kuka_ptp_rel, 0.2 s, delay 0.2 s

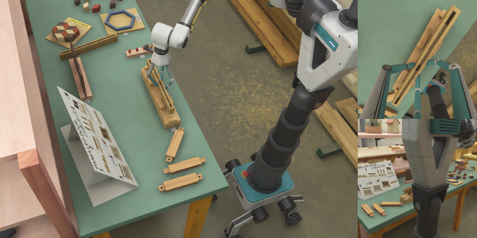R joints 61 70 -88 111 70 -70 -136, 475 -399 113, 2 0 -100, -100 0 -2, 36, tips 0 -13 201, 25 16 200, -25 16 200. Torso joints 522. Base. Camera 877 653 1374, -26 -53 -80, -93 37 6

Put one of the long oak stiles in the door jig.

PTP_REL {A1 -0.92, A2 -0.77, A3 -0.37, A4 -1.17, A5 -0.73, A6 1.12, A7 -0.01}
GRIP(21.4)
